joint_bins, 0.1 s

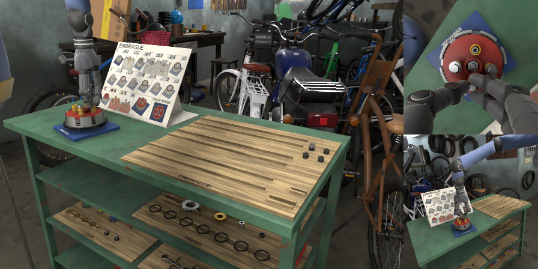R joints 89 7 -107 87 -73 0 154, 750 122 107, 1 0 -100, 96 26 1, 0, tips 0 -14 176, 15 6 175, -15 10 176. Torso joints 784. Base. Camera -171 -511 403, 90 24 -37, 25 -97 0

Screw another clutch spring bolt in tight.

128 128 128 128 128 128 129 0 128 130 127 128 128 128 128 127 128 128 128 128 128
